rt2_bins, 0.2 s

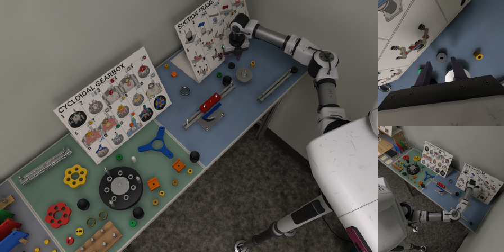R 867 0 59, 0 0 -100, -13 -99 0, 46. Base. Camera 79 569 1227, 41 -19 -89, -39 -92 1

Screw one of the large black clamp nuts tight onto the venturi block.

0 128 128 119 128 129 129 147 128 128 128
